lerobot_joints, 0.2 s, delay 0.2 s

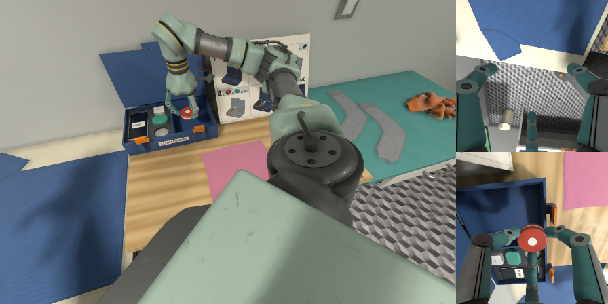R joints 73 63 -61 101 -144 133 62, 465 -399 134, 0 0 -100, -26 97 0, 47, tips 0 -30 147, 28 16 146, -28 16 146. L joints 126 48 -110 78 -114 128 -108, 518 366 324, 0 0 -100, 0 -100 0, 124, tips 0 71 147, 61 -35 147, -61 -35 147. Torso joints 381. Base. Head -56 52. Camera 68 -63 548, 34 -51 -79, -83 -56 0
{"right_j1.pos": 72.7, "right_j2.pos": 63.1, "right_j3.pos": -60.6, "right_j4.pos": 101.3, "right_j5.pos": -143.9, "right_j6.pos": 132.8, "right_j7.pos": 61.8, "right_grip.pos": 33, "right_thumb_x.pos": 0.0, "right_thumb_y.pos": -30.1, "right_thumb_z.pos": 146.6, "right_index_x.pos": 27.7, "right_index_y.pos": 16.2, "right_index_z.pos": 146.4, "right_middle_x.pos": -27.6, "right_middle_y.pos": 16.1, "right_middle_z.pos": 146.1, "left_j1.pos": 125.9, "left_j2.pos": 47.8, "left_j3.pos": -109.9, "left_j4.pos": 77.8, "left_j5.pos": -114.4, "left_j6.pos": 127.9, "left_j7.pos": -107.6, "left_grip.pos": 88, "left_thumb_x.pos": 0.0, "left_thumb_y.pos": 70.7, "left_thumb_z.pos": 146.7, "left_index_x.pos": 60.5, "left_index_y.pos": -35.0, "left_index_z.pos": 146.7, "left_middle_x.pos": -60.5, "left_middle_y.pos": -35.0, "left_middle_z.pos": 146.7, "t1.pos": 381.1, "forward.pos": 0.0, "left.pos": 0.0, "turn_left.pos": 0.0, "pan.pos": -55.9, "tilt.pos": 52.3}

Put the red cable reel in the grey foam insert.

{"right_j1.pos": 78.5, "right_j2.pos": 48.8, "right_j3.pos": -69.2, "right_j4.pos": 90.0, "right_j5.pos": -143.3, "right_j6.pos": 127.3, "right_j7.pos": 55.1, "right_grip.pos": 22, "right_thumb_x.pos": 0.0, "right_thumb_y.pos": -23.7, "right_thumb_z.pos": 144.9, "right_index_x.pos": 20.8, "right_index_y.pos": 11.9, "right_index_z.pos": 144.4, "right_middle_x.pos": -21.0, "right_middle_y.pos": 12.3, "right_middle_z.pos": 144.1, "left_j1.pos": 125.9, "left_j2.pos": 47.9, "left_j3.pos": -109.8, "left_j4.pos": 77.9, "left_j5.pos": -114.4, "left_j6.pos": 128.0, "left_j7.pos": -107.5, "left_grip.pos": 88, "left_thumb_x.pos": 0.0, "left_thumb_y.pos": 70.4, "left_thumb_z.pos": 146.5, "left_index_x.pos": 60.8, "left_index_y.pos": -35.6, "left_index_z.pos": 146.6, "left_middle_x.pos": -60.7, "left_middle_y.pos": -35.6, "left_middle_z.pos": 146.6, "t1.pos": 381.3, "forward.pos": 0.1, "left.pos": 0.1, "turn_left.pos": 0.0, "pan.pos": -55.9, "tilt.pos": 52.3}
